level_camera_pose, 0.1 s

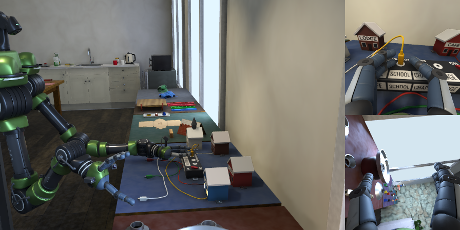R -146 400 868, 86 -12 -49, -10 -99 6, 126, tips 0 -75 146, 12 74 147, -12 74 147. L 65 557 1509, 100 5 8, 7 1 -100, 29, tips 0 24 146, 12 -22 147, -12 -22 147. Camera 622, -1 23 97, 100 2 0
R463600467586488451490401506126t500500500i500500500m500500500 L516639627600505508507501400029t500500500i500500500m500500500

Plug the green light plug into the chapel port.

L507637627597523509509500400029
